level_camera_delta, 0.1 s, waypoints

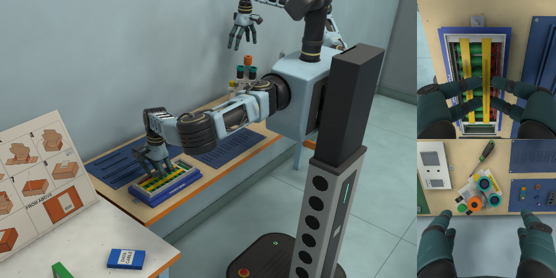R 167 584 1815, 0 100 0, -66 0 -75, 112, tips 19 -66 131, 19 66 131, -19 66 131, -19 -66 131. L -153 861 1201, -2 100 -2, -75 0 66, 12, tips 18 14 109, 19 -14 109, -19 -14 109, -19 14 109. Base. Camera 901, 2 51 86, 100 -3 0

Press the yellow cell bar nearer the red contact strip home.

R500500500500500500500 L508510510502500498499t500500500i500500500m500500500r500500500 B500500500
